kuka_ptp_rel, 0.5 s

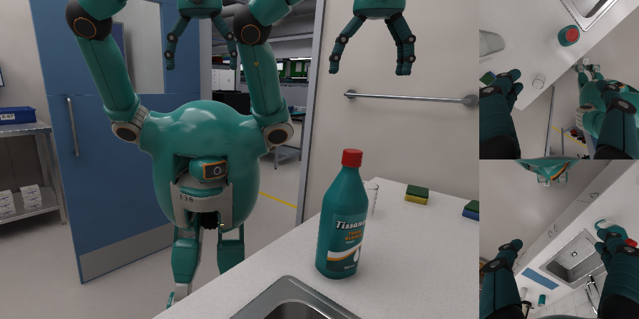R joints 162 38 -77 70 140 -112 -11, 308 34 1334, 2 3 -100, -4 100 3, 116, tips 0 -67 146, 12 66 147, -12 66 147. L joints 168 12 99 78 -142 -114 21, 349 371 1331, 0 0 -100, -5 -100 0, 117, tips 0 68 146, 12 -66 147, -12 -66 147. Torso joints 433. Camera 905 120 1299, -96 0 -29, -1 100 2

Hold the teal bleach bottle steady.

R: PTP_REL {A1 -8.20, A2 6.86, A3 4.03, A4 14.45, A5 -8.14, A6 16.95, A7 -10.92}
R: GRIP(92.7)
R: SET_thumb({thumb_x 0.0, thumb_y 7.8, thumb_z 2.0})
R: SET_index({index_x 0.0, index_y -10.4, index_z 1.0})
R: SET_middle({middle_x 0.0, middle_y -10.4, middle_z 1.0})
L: PTP_REL {A1 -3.16, A2 -5.11, A3 7.22, A4 8.32, A5 4.47, A6 8.22, A7 -13.23}
L: GRIP(85.3)
L: SET_thumb({thumb_x 0.0, thumb_y -9.3, thumb_z 0.5})
L: SET_index({index_x 0.0, index_y 16.0, index_z 0.4})
L: SET_middle({middle_x 0.0, middle_y 16.0, middle_z 0.4})
